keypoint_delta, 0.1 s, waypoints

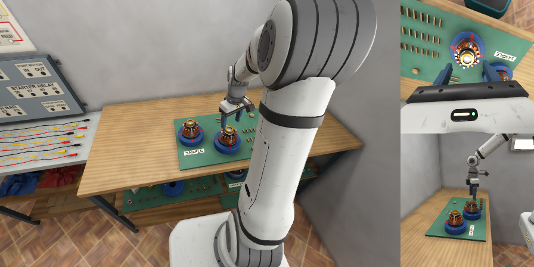R 134 510 523, 0 100 1, -84 1 -54, 70. Base. Camera 680, 0 74 67, 100 0 0

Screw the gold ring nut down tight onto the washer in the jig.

R500459500500501500500500500 B500500500
